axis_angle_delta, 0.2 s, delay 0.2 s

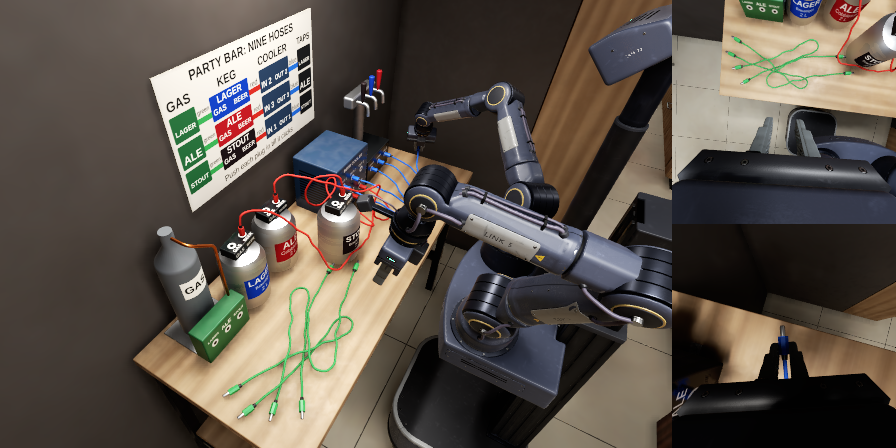R 527 -619 851, 15 -40 -91, -94 -35 0, 14. L 276 328 1163, 26 1 -97, 4 -100 0, 31. Base. Camera 106 814 1759, 36 -64 -68, -86 -50 1

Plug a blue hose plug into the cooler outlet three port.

right position: 0.3 6.6 6.1; rotation: 0.03 -0.02 1.00 16.0; gripper: 0.0
left position: 0.0 0.0 0.0; rotation: -0.82 -0.57 -0.04 0.1
base: 0.0 0.0 0.0
